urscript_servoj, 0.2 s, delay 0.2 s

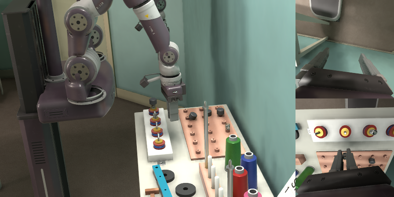R joints 7 6 33 118 0 23 -16, 344 -223 77, 1 0 -100, -15 99 0, 15. L joints 23 10 22 114 0 35 -23, 357 315 121, 0 0 -100, 0 100 0, 94. Torso joints 669. Base. Camera 198 -1622 776, 4 91 -41, 99 -8 -7
servoj([0.1234, 0.0990, 0.5739, 2.0527, 0.0035, 0.4071, -0.2722]) # right
rq_move(215) # right
servoj([0.4002, 0.1681, 0.3850, 1.9834, -0.0012, 0.6058, -0.3988]) # left
rq_move(0) # left
set_torso([0.669])
set_base([0.000, 0.000, 0.0000])

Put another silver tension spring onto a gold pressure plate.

servoj([0.1399, -0.0645, 0.6169, 2.2576, 0.0011, 0.3331, -0.1268]) # right
rq_move(224) # right
servoj([0.3995, 0.1690, 0.3850, 1.9824, -0.0013, 0.6051, -0.3981]) # left
set_base([0.000, 0.000, 0.0001])
